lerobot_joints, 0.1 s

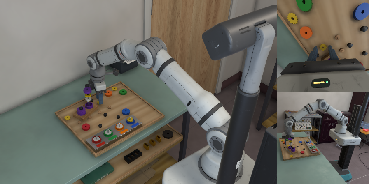R joints -11 59 67 0 54 116, 731 131 36, 0 0 -100, -97 26 0, 38. Torso joints 500. Base. Camera -476 750 1161, 64 -45 -63, -57 -82 0
{"j1.pos": -11.1, "j2.pos": 58.6, "j3.pos": 67.4, "j4.pos": -0.1, "j5.pos": 53.8, "j6.pos": 116.4, "grip.pos": 34, "t1.pos": 500.4, "forward.pos": 0.0, "left.pos": 0.0, "turn_left.pos": 0.0}

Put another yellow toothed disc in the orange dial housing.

{"j1.pos": -11.1, "j2.pos": 59.4, "j3.pos": 67.4, "j4.pos": -0.1, "j5.pos": 53.1, "j6.pos": 116.3, "grip.pos": 34, "t1.pos": 500.5, "forward.pos": 0.0, "left.pos": 0.0, "turn_left.pos": 0.0}
